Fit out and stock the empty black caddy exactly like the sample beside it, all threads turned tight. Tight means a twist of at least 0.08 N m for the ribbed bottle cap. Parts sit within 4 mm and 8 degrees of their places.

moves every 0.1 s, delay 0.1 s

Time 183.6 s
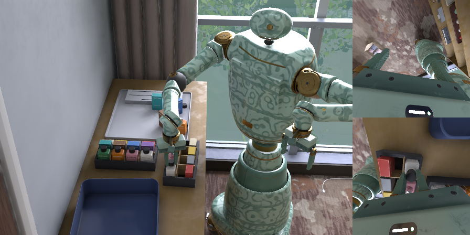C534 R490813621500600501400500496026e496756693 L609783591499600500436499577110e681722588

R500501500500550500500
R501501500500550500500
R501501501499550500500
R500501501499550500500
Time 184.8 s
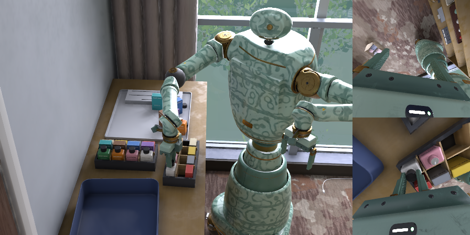C534 R490814621501600501552499586036e495751692 L609783591499600500436499577110e681722588

hold
R500499500500497500500
R500499500500479500500
R500500500500459500500
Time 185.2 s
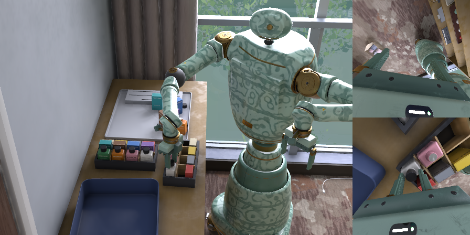C534 R490814621501600501558499582037e495751692 L609783591499600500436499577110e681722588

R500500501500449500500
R500499501500448500500
R500500501500448500500
R500500500500448500500
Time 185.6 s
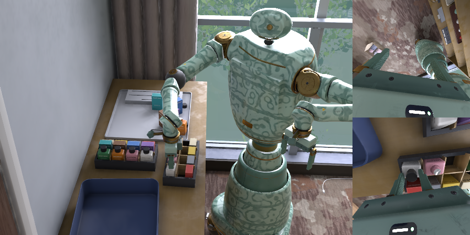C534 R490814621501600501492499600037e495753693 L609783591499600500436499577110e681722588

R500500500500448500500
R500500500500448500500
R500499500500449500500
R500499501500448500500
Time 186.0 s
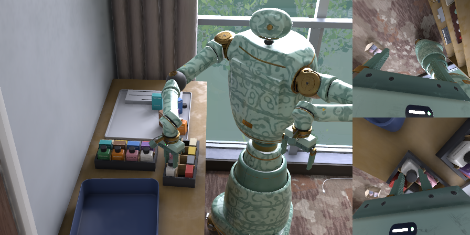C534 R490814621501600501417500556037e496756693 L609783591499600500436499577110e681722588

R501500501500448500500
R500500501500449500500
R500499500500448500500
R500500500500448500500e501500499
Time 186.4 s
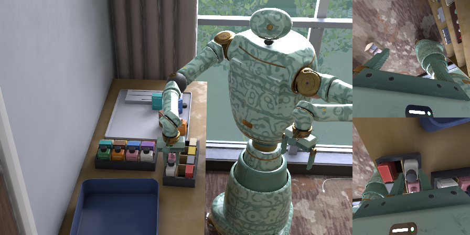C534 R490814621501600501400501491037e497757693 L609783591499600500436499577110e681722588

R501500500500448500500
R500499500500448500500
R500500500500448500500
R501500500500448500500
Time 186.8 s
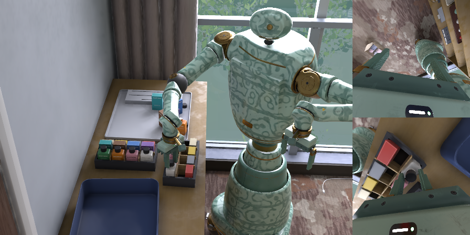C534 R490814621501600501444501417037e498758692 L609783591499600500436499577110e681722588

R501499501500448500500
R500499501499448500500
R500500500499448500500
R500500501500448500500
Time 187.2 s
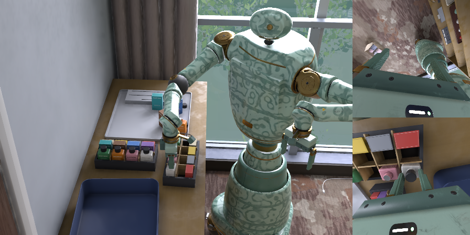C534 R490814621501600501510500401037e498760693 L609783591499600500436499577110e681722588

R500500500500448500500
R500500500500449500500
R500499500500448500500
R500499501500452500500
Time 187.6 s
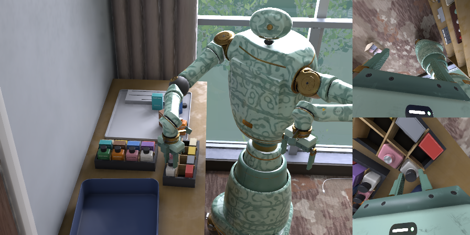C534 R490814621501600501583500445037e499761692 L609783591499600500436499577110e681722588

R500500501500470500500
R500500500499490500500
hold
R501499500500500500483
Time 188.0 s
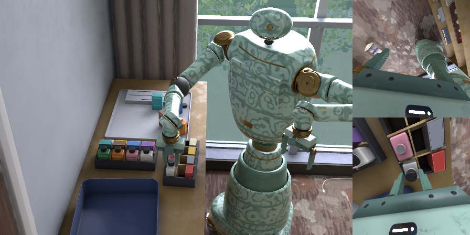C534 R490814621501600501598499479037e500762692 L609783591499600500436499577110e681722588

hold
hold
hold
R500499501500504500493
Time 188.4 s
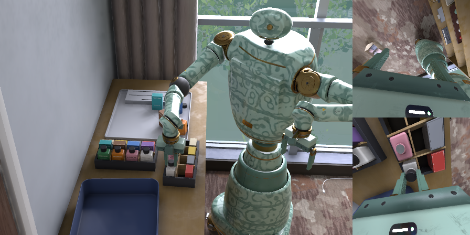C534 R490814621501600501598499479026e500762692 L609783591499600500436499577110e681722588

R500499501500522500504
R500500500500541500500
R500500500500551500500
R500500500500549500500
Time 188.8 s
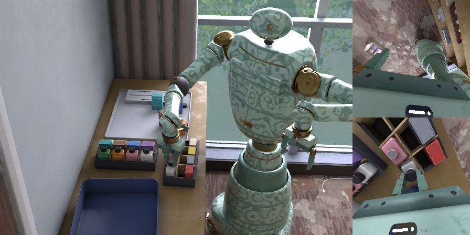C534 R490814621501600501580500441026e499762692 L609783591499600500436499577110e681722588

R500500500500537500500
R501499500500524500500
R501499500499519500500
R500500500499517500500
